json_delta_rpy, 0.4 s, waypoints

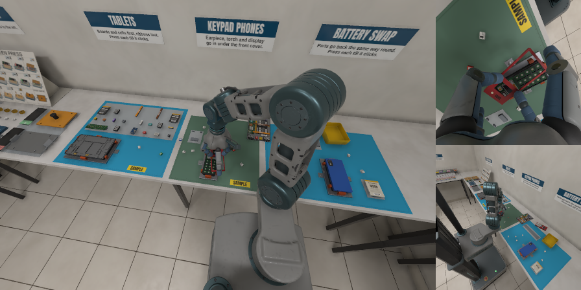R 417 215 74, 0 0 -100, -17 98 0, 39, tips 0 -27 157, 98 0 155, 0 31 157, -98 0 156. Base. Camera 13 171 693, 59 6 -81, 11 -99 0

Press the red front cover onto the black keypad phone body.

{"arm": {"position": {"x": -6.2, "y": 25.7, "z": -12.3}, "rotation": {"roll": 0.3, "pitch": 0.0, "yaw": -11.9}, "grip": 0.15, "thumb": {"thumb_x": 0.0, "thumb_y": 18.7, "thumb_z": -9.1}, "index": {"index_x": 0.1, "index_y": 0.0, "index_z": -0.1}, "middle": {"middle_x": 0.0, "middle_y": -31.2, "middle_z": -15.8}, "ring": {"ring_x": 0.1, "ring_y": 0.0, "ring_z": 0.1}}}
